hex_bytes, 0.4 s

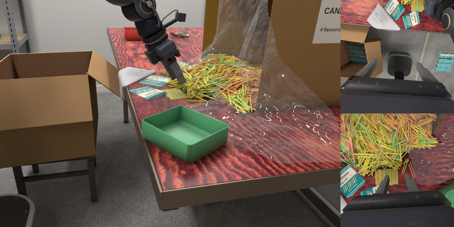R 28 258 820, 47 87 17, 41 -4 -91, 44. L -252 14 905, 0 100 0, 24 0 -97, 110. Camera 327, 1 41 91, 100 -3 0

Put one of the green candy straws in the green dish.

76282B9347DC7F2843C7C7FF7FA808800800800000
